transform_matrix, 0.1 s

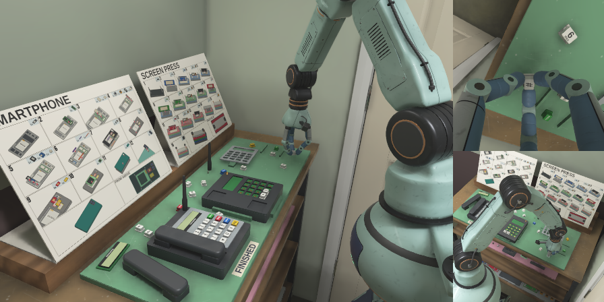R 279 -330 52, -1 1 -100, 100 -8 -1, 13, tips 0 -14 147, 13 8 147, -12 8 147. Base. Camera 159 755 526, 29 -86 -41, -95 -32 2
matrix: 0.080 0.997 -0.011 0.279 0.997 -0.080 0.008 -0.330 0.007 -0.011 -1.000 0.052; gripper: 0.013; thumb: 0.000 -0.014 0.147; index: 0.013 0.008 0.147; middle: -0.012 0.008 0.147
base: 0.000 0.000 0.000

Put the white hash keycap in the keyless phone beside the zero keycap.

matrix: 0.168 0.984 -0.056 0.285 0.986 -0.166 0.035 -0.284 0.025 -0.061 -0.998 0.070; gripper: 0.000; thumb: 0.000 -0.011 0.146; index: 0.009 0.006 0.145; middle: -0.010 0.006 0.145
